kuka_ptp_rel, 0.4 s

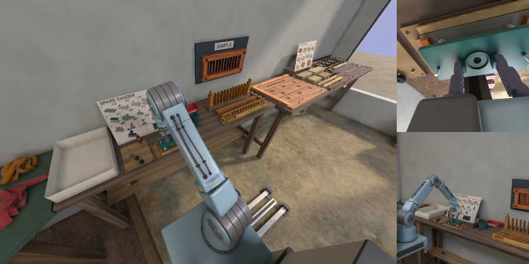R joints -8 45 -11 95 -1 48 -22, 611 6 57, 1 0 -100, 1 -100 0, 47. Torso joints 526. Base. Camera 10 141 685, 61 -38 -70, -53 -85 0

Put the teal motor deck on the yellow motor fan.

PTP_REL {A1 0.12, A2 0.54, A3 0.12, A4 -0.10, A5 0.29, A6 -0.49, A7 0.24}
GRIP(37.4)
